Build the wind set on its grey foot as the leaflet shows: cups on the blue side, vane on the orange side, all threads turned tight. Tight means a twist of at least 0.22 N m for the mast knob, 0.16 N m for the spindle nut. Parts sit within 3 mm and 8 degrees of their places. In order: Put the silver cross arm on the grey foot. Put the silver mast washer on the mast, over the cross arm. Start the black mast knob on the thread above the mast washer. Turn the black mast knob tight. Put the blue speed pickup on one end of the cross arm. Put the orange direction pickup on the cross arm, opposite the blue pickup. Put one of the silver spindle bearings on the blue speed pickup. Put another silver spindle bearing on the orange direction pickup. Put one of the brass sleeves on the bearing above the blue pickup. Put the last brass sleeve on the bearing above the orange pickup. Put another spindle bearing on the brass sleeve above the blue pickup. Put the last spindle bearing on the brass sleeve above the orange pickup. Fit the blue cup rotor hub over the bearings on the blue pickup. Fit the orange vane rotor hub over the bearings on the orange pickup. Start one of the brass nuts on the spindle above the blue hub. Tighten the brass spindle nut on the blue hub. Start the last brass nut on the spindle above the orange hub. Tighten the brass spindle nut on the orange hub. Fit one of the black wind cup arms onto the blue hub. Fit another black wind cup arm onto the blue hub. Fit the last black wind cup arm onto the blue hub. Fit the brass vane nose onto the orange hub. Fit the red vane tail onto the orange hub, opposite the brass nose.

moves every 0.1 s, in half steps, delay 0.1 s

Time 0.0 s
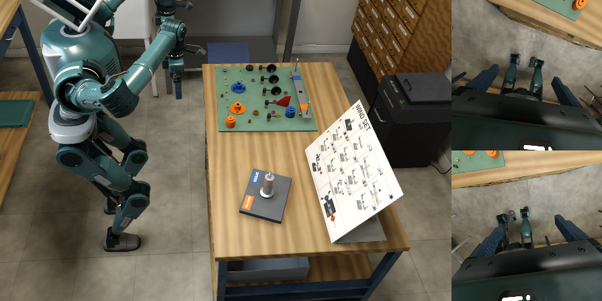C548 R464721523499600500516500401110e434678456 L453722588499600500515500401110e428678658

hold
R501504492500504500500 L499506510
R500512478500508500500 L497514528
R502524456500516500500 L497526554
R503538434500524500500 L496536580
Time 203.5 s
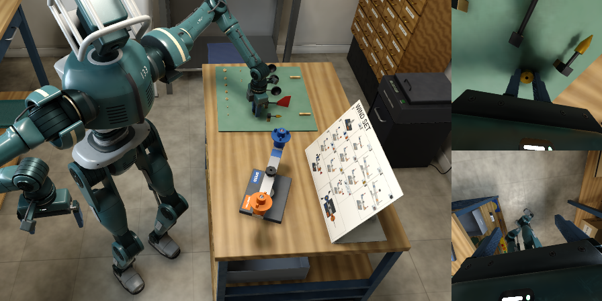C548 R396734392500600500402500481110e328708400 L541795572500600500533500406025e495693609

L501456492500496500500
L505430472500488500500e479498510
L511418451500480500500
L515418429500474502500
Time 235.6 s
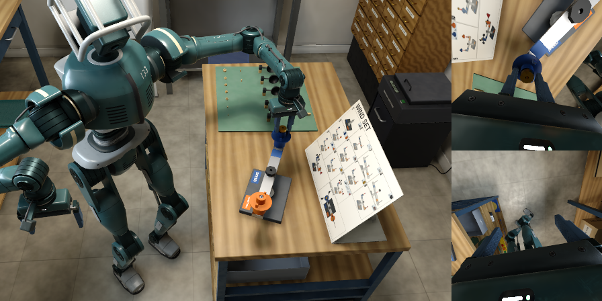C548 R396734392500600500402500481110e328708400 L557748500500600500408500462035e530702570

L500500500498390502500
L500500500498390502500
L500500500500392502500e500496502
L500500500500400502500
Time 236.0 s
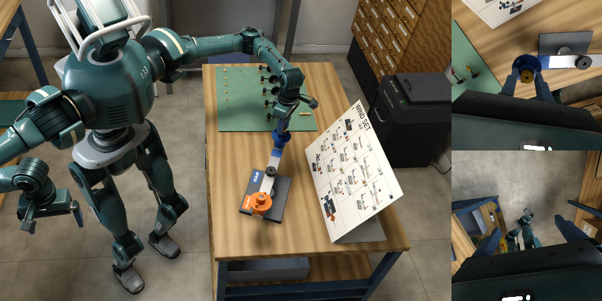C548 R396734392500600500402500481110e328708400 L557748500500600500462500408035e530703570

L500500498498434502500
hold
L500500502500496500500
hold
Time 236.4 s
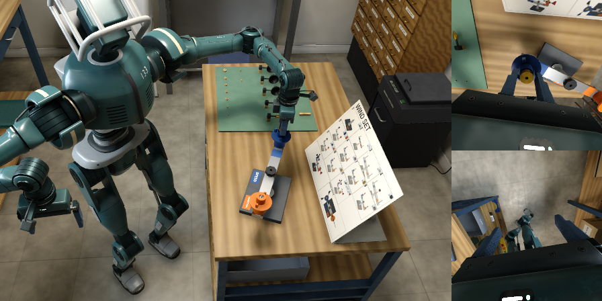C548 R396734392500600500402500481110e328708400 L557748500500600500490500400035e530703570

L500500500500500500465
hold
hold
hold
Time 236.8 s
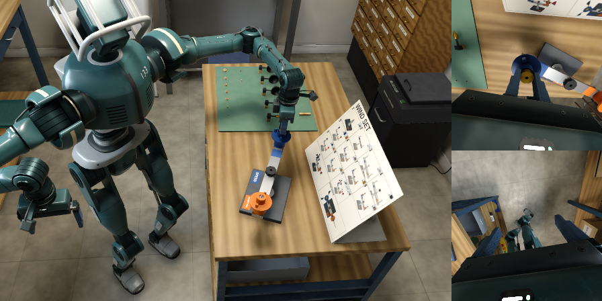C548 R396734392500600500402500481110e328708400 L557748500500600500490500400024e530703570

L500500500500524500500
L500500500502568498500
L500500500502600498500
L500500500502610498500
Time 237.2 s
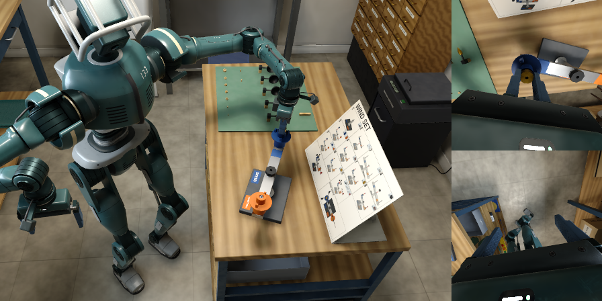C548 R396734392500600500402500481110e328708400 L557748500500600500451500413024e530703570

L500500500502610498500e500494502
L500500500502612498500
L500500500502612496500
L500500500502612496500
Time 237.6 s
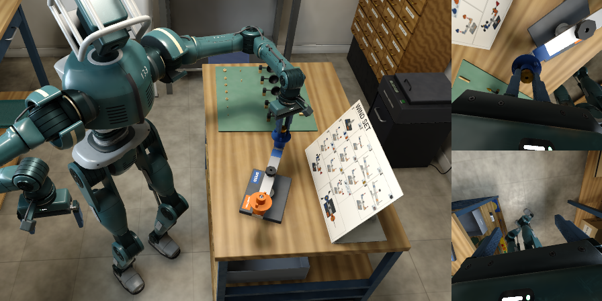C548 R396734392500600500402500481110e328708400 L557748500499600500403499474024e530702570

L500500500502612496500
L500500500500612496500
L500500500500612498500
L500500500500612498500e500494502
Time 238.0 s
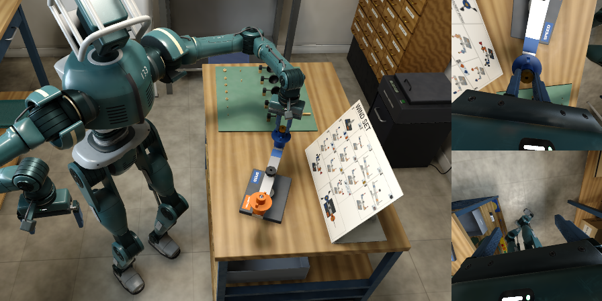C548 R396734392500600500402500481110e328708400 L557748500499600500414499552024e530703569

L500500500500612496500
L500500500500612496500
L500500500500600496500
L500500500500580498500
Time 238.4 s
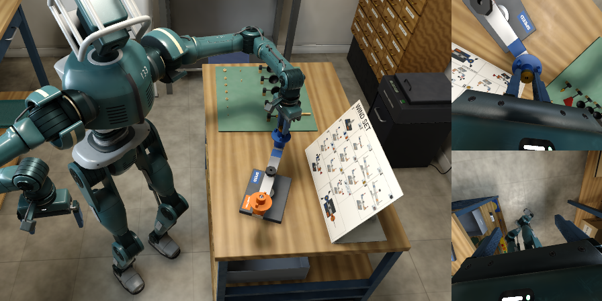C548 R396734392500600500402500481110e328708400 L557748500500600500475500597024e530703570

L500500500500564498500
L500500500500558498500
L500500500500558498500
L500500500500558498500
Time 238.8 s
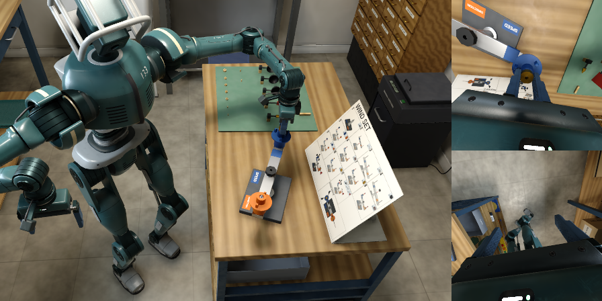C548 R396734392500600500402500481110e328708400 L557748500500600500520500598024e530703570

L500498500500558498500e500492502
L500498500500558498500
L500500500500548498500
hold
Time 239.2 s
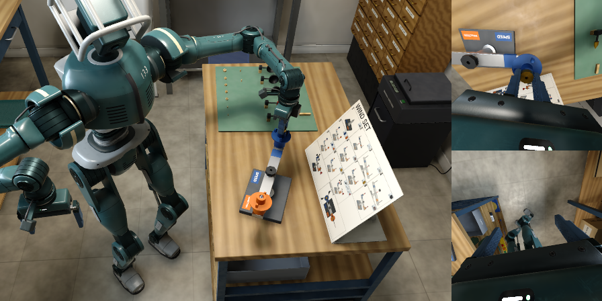C548 R396734392500600500402500481110e328708400 L557748500500600500554500584025e530702570

L500500502500510500500
hold
hold
L500498500500504500510
hold
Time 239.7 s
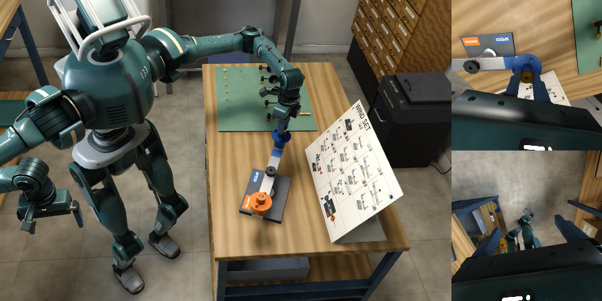C548 R396734392500600500402500481110e328708400 L557748500500600500557500582025e530702570

hold
L500500500
L500490500
L500470502
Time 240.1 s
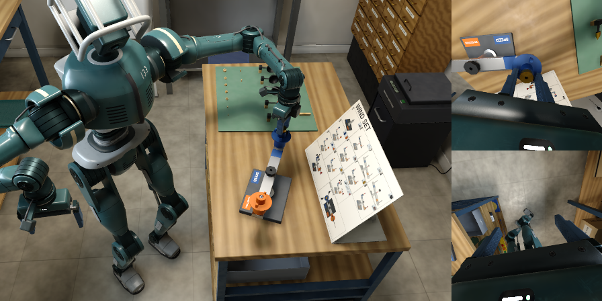C548 R396734392500600500402500481110e328708400 L557748500500600500558500582035e530702570

L503460514500488500505
L506466537500470502500
L512480560500452502500
L517492574500440500500
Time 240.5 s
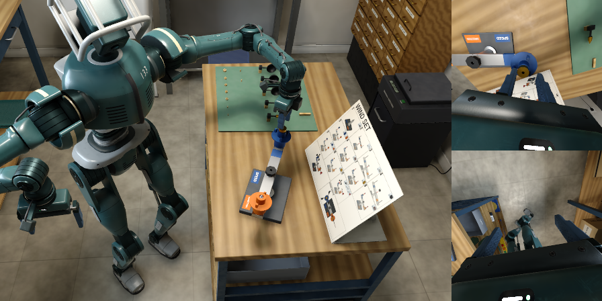C548 R396734391500600500402500481110e328708400 L558741505500600500546500589040e528700574

L518506580500434500500
L518518582500434500500
L518526582500434502500
L518534582500434502500
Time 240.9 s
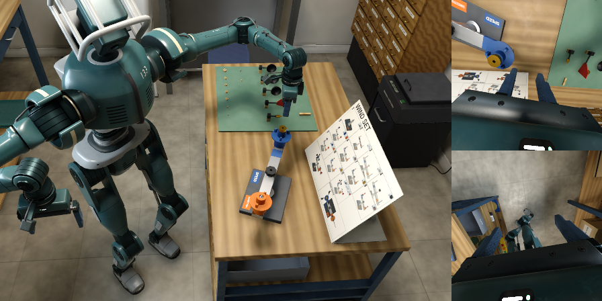C548 R396734392500600500402500481110e328708400 L561743521500600500501500600040e521700586

L518540582500434500500
L516540582500434500500
L518540582500434500500
L518540580500434500500
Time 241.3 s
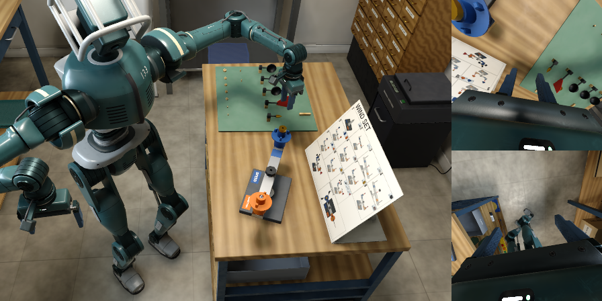C548 R396734392500600500402500481110e328708400 L565751539500600500454500589040e513699595

L518540580500434500500
L518540582500434500500
L518540582498434500500
L518540582498434500500e478498520
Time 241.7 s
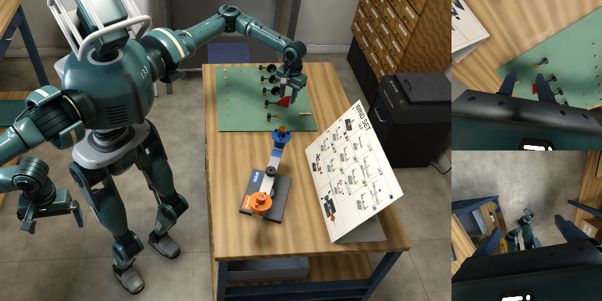C548 R396734392500600500402500481110e328708400 L569759556500600500418500557040e507698600

L518540582500434500500e482500516
L518538580500436500500e487502513
L518538580500436500500
L518542584500434500500
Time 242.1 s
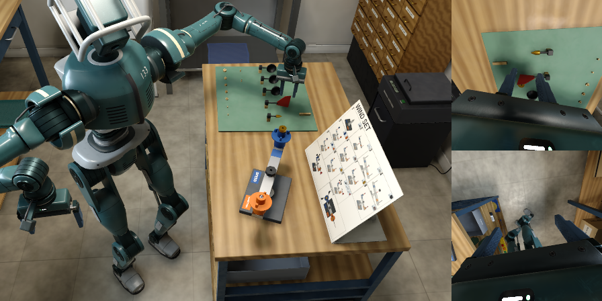C548 R396734392500600500402500481110e328708400 L572768573500600499401500512040e505698603

L518550584500436500500
L517558586500442500500
L515558570500458500500
L512552545500480500500
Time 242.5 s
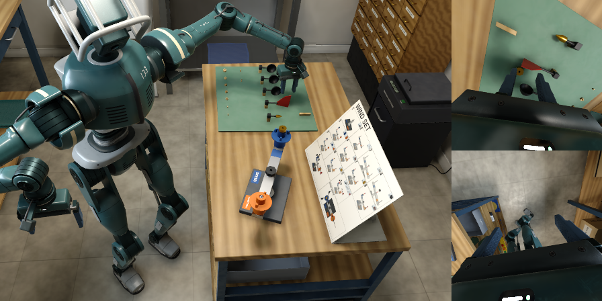C548 R396734392500600500402500481110e328708400 L576779591500600500405500468040e506699601

L506536523
L501516508500500498500
L500504502
hold
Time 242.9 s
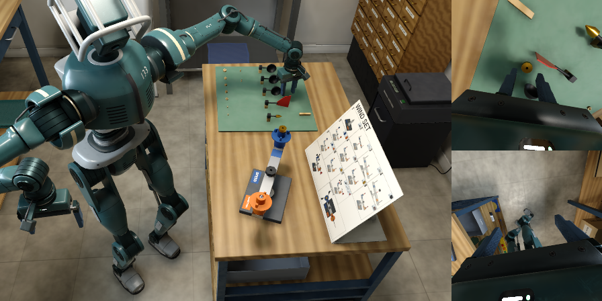C548 R396734392500600500402500481110e328708400 L577785595500600499407500464040e508700600

hold
hold
L500512498
L500526498
L500538498
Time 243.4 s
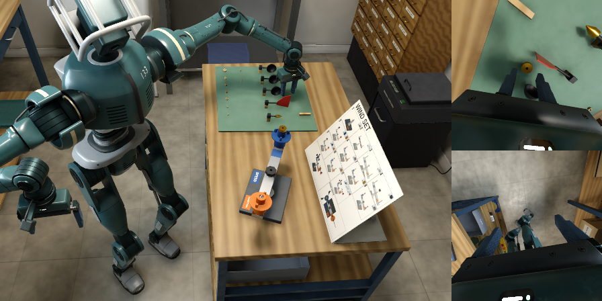C548 R396734392500600500402500481110e328708400 L577786595501600500407500464040e509700599

L500544498
L500536498
L500524498
L500510500
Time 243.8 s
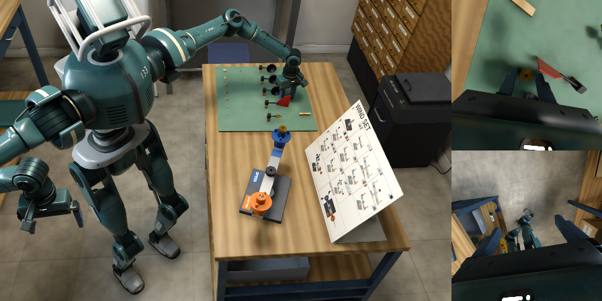C548 R396734392500600500402500481110e328708400 L577794594500600500407500464040e512702597

L500504500
hold
L500500500502502502460
hold
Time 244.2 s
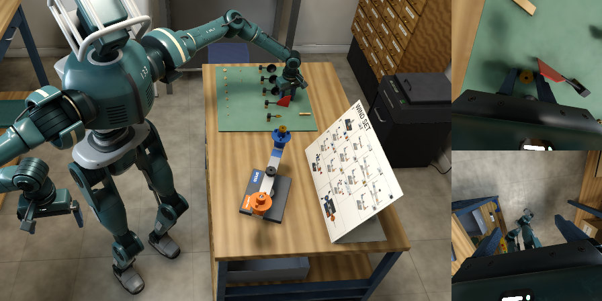C548 R396734392500600500402500481110e328708400 L577795595500600500407500464039e512702596

L500500498500500500500
L500500500
hold
hold
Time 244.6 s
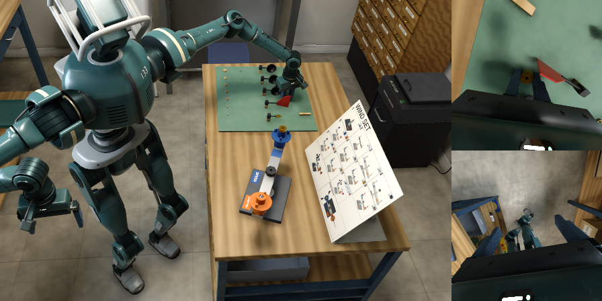C548 R396734392500600500402500481110e328708400 L577795594500600500407500464025e512702596

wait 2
L500480500
L498456496500498500500
L495426485500494500500
L491408471500488500500
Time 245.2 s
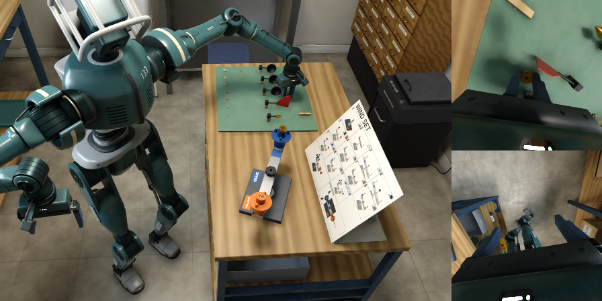C548 R396734392500600500402500481110e328708400 L577787593500600500407500462025e509700599

L487406448500480500500
L483420428498472500500
L479438413498464502500
L475450405500462502500
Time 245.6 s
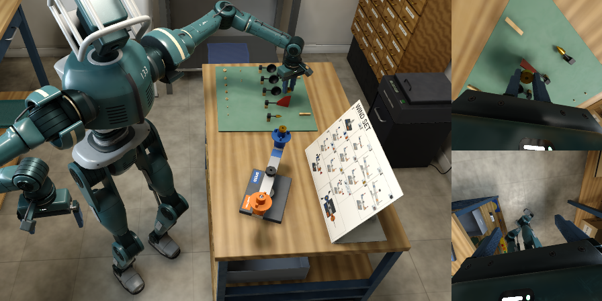C548 R396734392500600500402500481110e328708400 L573770579501600500416500445025e504697603

L476456401500460502500
L476458401498460500500
L476458401498460500500
L476458401498462502500
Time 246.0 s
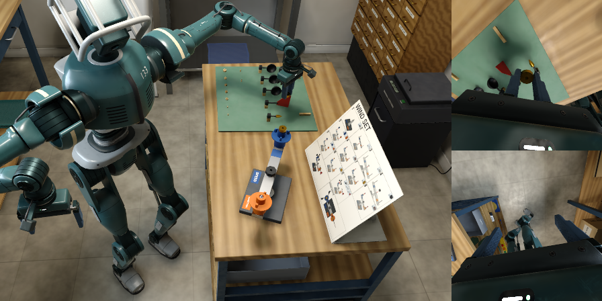C548 R396734392500600500402500481110e328708400 L568761559501600500435501424025e506697601

L476458401498460502500
L476458401498460502500
L476458403498460500500
L476458403498460500500
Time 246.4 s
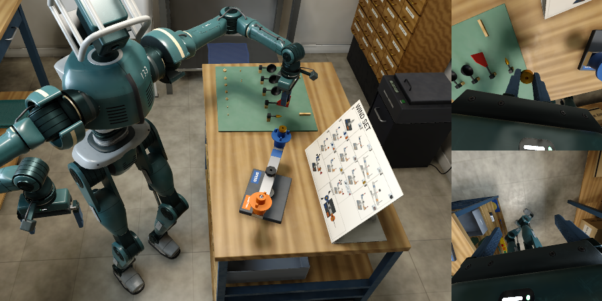C548 R396734392500600500402500481110e328708400 L563752538500600500459500409025e513700595

Re498500500 L474458403500460502500e543502450
L476458401500460502500
L476460401498460500500
L474466401498462502500
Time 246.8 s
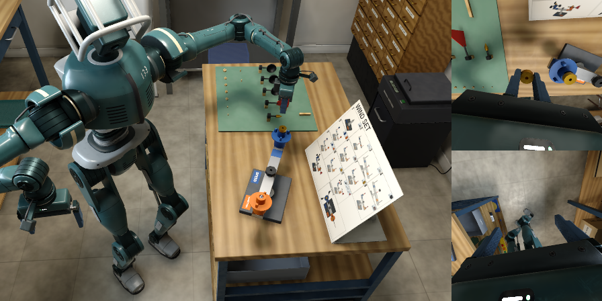C548 R396734392500600500402500481110e328708400 L558743518500600500487500401025e523700583

L474474401498462502500
L476482399498460502500
L476492397500460500500
L474498397500460500500
